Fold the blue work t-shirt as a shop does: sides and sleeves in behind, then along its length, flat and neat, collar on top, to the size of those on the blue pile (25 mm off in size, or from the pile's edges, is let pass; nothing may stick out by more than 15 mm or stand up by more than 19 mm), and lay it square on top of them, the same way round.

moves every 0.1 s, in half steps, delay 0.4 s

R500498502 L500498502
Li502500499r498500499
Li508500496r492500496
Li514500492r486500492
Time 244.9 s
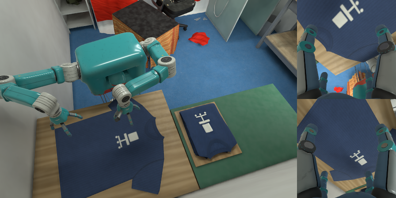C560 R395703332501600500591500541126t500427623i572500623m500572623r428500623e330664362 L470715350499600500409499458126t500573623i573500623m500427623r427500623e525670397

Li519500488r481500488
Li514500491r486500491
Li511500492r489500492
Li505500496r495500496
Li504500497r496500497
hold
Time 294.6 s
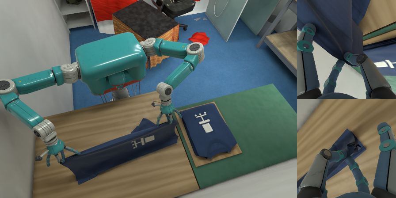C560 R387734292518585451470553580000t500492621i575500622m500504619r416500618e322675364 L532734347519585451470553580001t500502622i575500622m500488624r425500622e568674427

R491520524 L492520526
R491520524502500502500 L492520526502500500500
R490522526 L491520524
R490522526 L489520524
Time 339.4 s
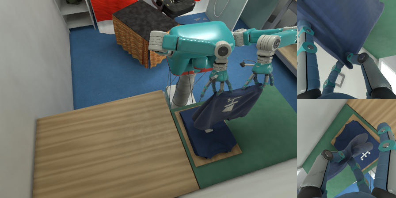C560 R585675359509585448486553584002t500493621i575500622m500509620r424500622e513640411 L640675368509585448486553584001t500503622i583500619m500488620r424500621e694650434

R501496504
B500500499
hold
hold
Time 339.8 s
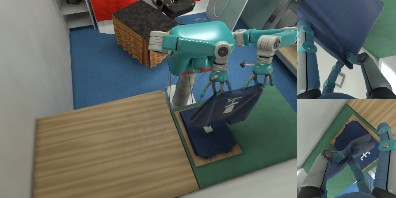C560 R586675359509585448485553583002t500493621i575500622m500509620r424500622e513640411 L641675369509585448485553583001t500503622i583500619m500488620r424500621e694650435

R508500501500498500500 L508496501500498500500
L512500502
L501496508
R495494505 L493494505
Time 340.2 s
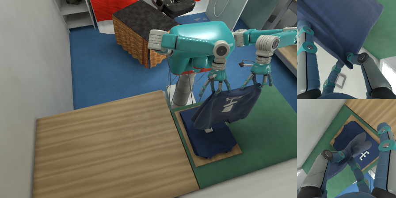C560 R584675360508585447487553584002t500493621i575500622m500509620r424500622e512640413 L639675370508585448487553584001t500504622i583500619m500488620r424500621e693650434

R494496501500502500500 L494496499
hold
R496498503 L498498500500502500500
R497496505
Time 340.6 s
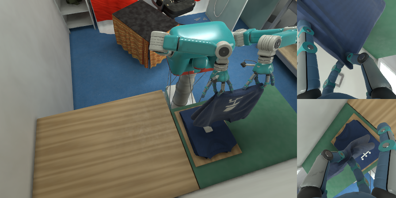C560 R587676359510585448485553583002t500493621i575500622m500509620r424500622e514640411 L642675370510585448484553583001t500503622i583500619m500488620r424500621e695650436

hold
hold
hold
hold
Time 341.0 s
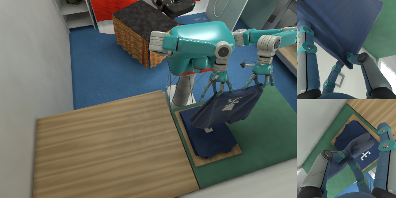C560 R586676359509585448485553583002t500493621i575500622m500509620r424500622e513640411 L641675369509585448485553583001t500503622i583500619m500488620r424500621e694650435

hold
hold
hold
hold
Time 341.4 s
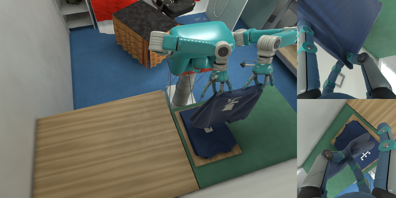C560 R586676359509585448485553583002t500493621i575500622m500509620r424500622e513640411 L641675369509585448485553584001t500503622i583500619m500488620r424500621e694650435

hold
hold
hold
hold
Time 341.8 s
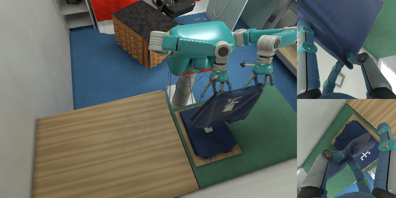C560 R586676359509585448485553583002t500493621i575500622m500509620r424500622e513640411 L641675369509585448485553584001t500503622i583500619m500488620r424500621e694650435

hold
hold
hold
hold
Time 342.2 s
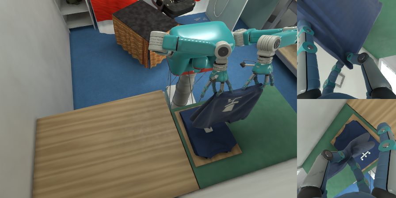C560 R586676359509585448485553583002t500493621i575500622m500509620r424500622e513640411 L641675369509585448485553583001t500503622i583500619m500488620r424500621e694650435

hold
R500496500500498500500 L498496500500498500500
R499496496 L498496498498498500500
R497496494498500498500 L499498496
R499496492 L499498494498500498500
R498498488498498500500 L497496490498498498500
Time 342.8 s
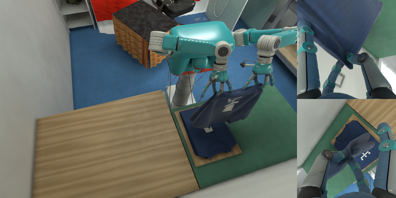C560 R586676359509585448485553583002t500493621i575500622m500509620r424500622e513640411 L641675369509585448485553583001t500503622i583500619m500488620r424500621e694650435

R498498484498498500500 L496496488
R497498482496498499500 L498498486498498498500
R499496482496498499500 L498498484496498499500
R497496480496498499500 L497496482
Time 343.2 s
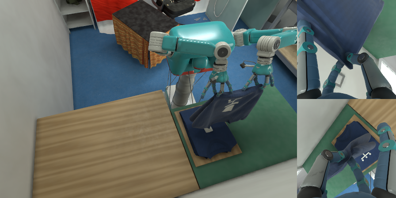C560 R586675357510584447485554583002t500493621i575500622m500509620r424500622e513641410 L641676368510584447484554583001t500503622i583500619m500488620r424500621e694650434

R496496476496498499500 L497496480496498499500
R496498472496498499500 L497498478494498499500
R498498470494498499500 L496498476494498499500
R498496470494498499500 L496496474494496499500
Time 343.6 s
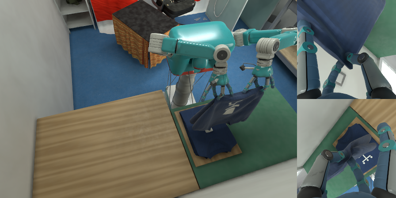C560 R586675353511583445483556581002t500493621i575500622m500509620r424500622e513642409 L641676364512583446483556581001t500503622i583500619m500488620r424500621e692650433

R499496468494496499500 L496496472494496499500
R499498464494496499500 L496496470494498499500
R499498464494498499500 L498498470494498499500
R499496464491498497500 L498498470491498497500
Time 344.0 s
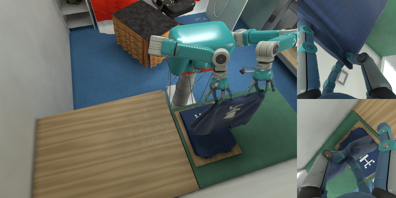C560 R585676346513581443482559579002t500493621i575500622m500509620r424500622e513644407 L640676359513581443482558579001t500503622i583500619m500488620r424500621e689651431

R499498466491498497500 L498498470491498497500
R499498466494498499500 L498496470492496499500
R499498466494498499500 L498498470494498499500
R501498465491496497500 L500498470493498497500
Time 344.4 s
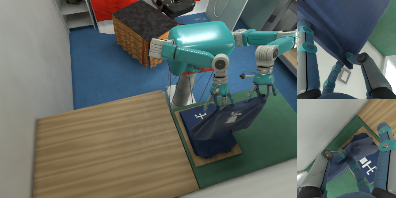C560 R585676337515578439481563575002t500493621i575500622m500509620r424500622e514647404 L639676351515578440481562576001t500503622i583500619m500488621r424500621e684652428

R501496465491496497500 L500498472491498497500
R501496467493498497500 L500496472492498499500
R503496469494498499500 L502496471494498499500
R503498469492498499500 L502498471491498497500
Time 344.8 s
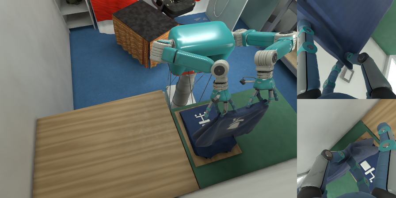C560 R585676330517575436480566572002t500493621i575500622m500508620r424500622e515649402 L639676344517575436480566572001t500503622i583500619m500488621r424500621e681653426

R503498469491500497500 L500498472491500497500
R503498469493500497500m500465466 L502498473493500497500
R504498471493498497500 L504498473494498499500
R504498471492498499500e515506494 L504498473492498499500
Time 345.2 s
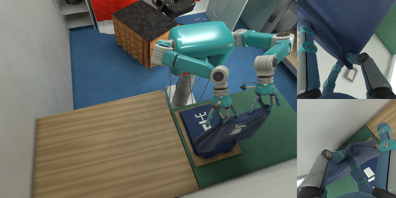C560 R586676322520571433480570568002t500493621i575500622m500508620r424500622e517651400 L639676337520572433480570569002t500503622i583500619m500488621r424500621e678655424

R506498471492500499500 L506498471491500497500
R508496474491500497500 L506498473493500497500
R506500473491500497500 L506500473491500497500
R504502473493500497500 L504504473491500497500
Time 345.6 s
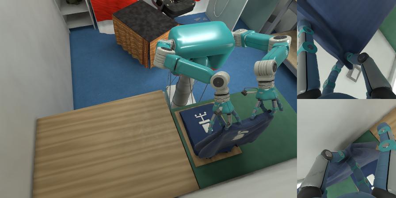C560 R587676313522567429481574564002t500493621i575500622m500508620r424500622e521654397 L640676330522567429480574564002t500503622i583500619m500488621r424500621e674658421

R508508474493500497500 L506508475492500499500m500537466
R508510474491500497500 L508510474494500499500
R506514475492500499500 L506512475493502497500
R506516475494500499500 L504514475491502497500
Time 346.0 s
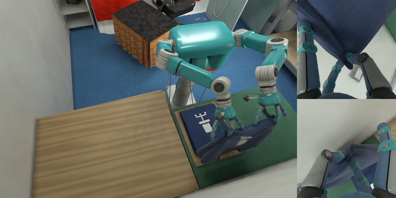C560 R588677307523563426481578560002t500493621i575500622m500508620r424500622e524656396 L641677324523563426482577561002t500503622i583500619m500488621r424500621e672659420

R507516477493500497500 L507516479494500499500
R507516481493500497500 L507516481494500499500
R506516483494500499500 L505516481493500497500
R506514483494500499500 L506516483493500497500
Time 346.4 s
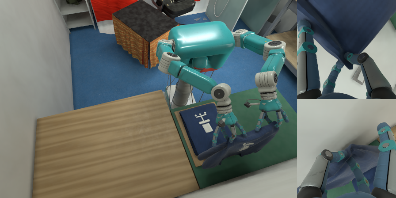C560 R590680301524559423483581556001t500493621i575500622m500508620r424500622e527660394 L643680317523559423483581557002t500503622i583500619m500488621r424500621e670663418

R506514485494500499500 L506514487
R506512487494500499500 L504512487496500499500
R504508489 L504510489496500499500
R503508491498500498500 L503510491496500499500
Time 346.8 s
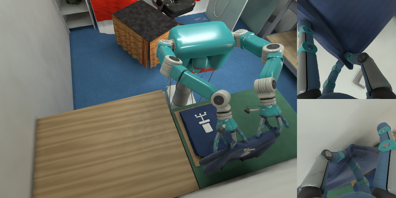C560 R591684296525555420484583553001t500493621i575500622m500508620r424500622e529664392 L645684312524555420484583553002t500503622i583500619m500488621r424500621e669666416

R503508493496500499500 L503506493
R503506493 L503504493496500501500
R503502495498500498500 L501502496
R502500498 L502502498
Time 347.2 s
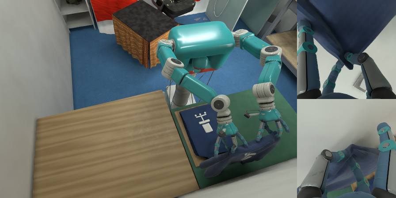C560 R593688292525552418484585550001t500493621i575500622m500508620r424500622e532667390 L646688308525552418485585550002t500503622i583500619m500488621r424500621e668670414

R500500500 L502500500500500498500
R500498500
L500498502
hold
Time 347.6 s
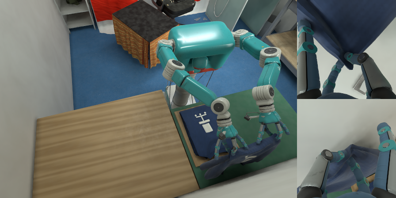C560 R593690290525550417485586548001t500493622i575500622m500508620r424500622e533669390 L647690307525551417485586548002t500503622i583500619m500488621r424500621e668671414

hold
hold
hold
hold
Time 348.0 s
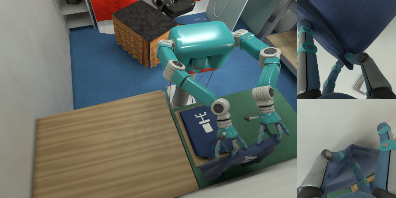C560 R593690290525550417485586548001t500493622i575500622m500508620r424500622e533669390 L647690306525550417486586548002t500503622i583500619m500488621r424500621e668671414

R502496502 L500494502
L503494504
hold
L500496502
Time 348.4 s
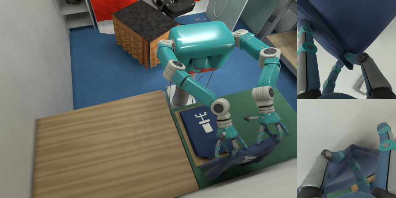C560 R593690290525550417485586548001t500493622i575500622m500508620r424500622e533669390 L647691306525550417486586548002t500503622i583500619m500488621r424500621e668671414

hold
hold
hold
hold
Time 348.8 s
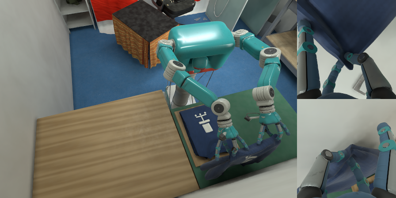C560 R594690290525550417485586548001t500493622i575500622m500508620r424500622e534669390 L647690306525550417486586548002t500503622i583500619m500488621r424500621e668671414

hold
hold
hold
hold
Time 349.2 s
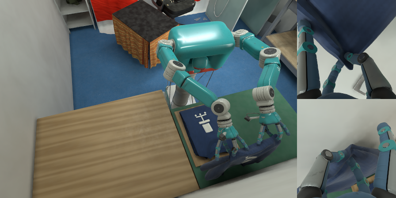C560 R594690290525550417485586548001t500493622i575500622m500508620r424500622e534669390 L647690306525550417486586548002t500503622i583500619m500488621r424500621e668671414

hold
R499496504 L499498504
R499498504
R499502506 L499500506
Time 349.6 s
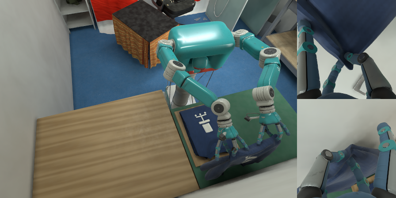C560 R594690290525550417485586548001t500493622i575500622m500508620r424500622e534669390 L647690306525550417486586548002t500503622i583500619m500488621r424500621e668671414

R497506507 L499504506500500502500
R497508509 L497508509
R496510511 L496510511
R494510515502502500500 L496512513502500500500
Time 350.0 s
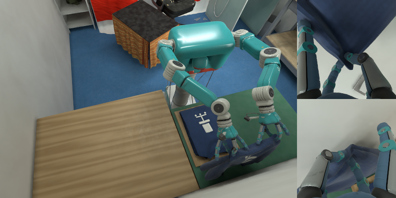C560 R594691290525550417485586548001t500493622i575500622m500508620r424500622e533669390 L647691306525550417486586548002t500503622i583500619m500488621r424500621e668671414

R492510517502502502500 L494512517
R493508521502500502500 L493508521502500502500
R494506525504500501500 L494506525504500501500
R492506527 L492504529504500501500
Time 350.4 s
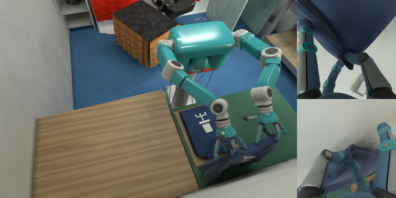C560 R593693291525550417485586548001t500493622i575500622m500508620r424500622e531669390 L646693308525551418485586548002t500503622i583500619m500488621r424500621e670671414

R490506528504500499500 L492506529504500501500
R492506527504500499500 L492506527
R492506527504500501500 L492506527502500502500
R492506527504500501500e485484508 L492506527504500501500
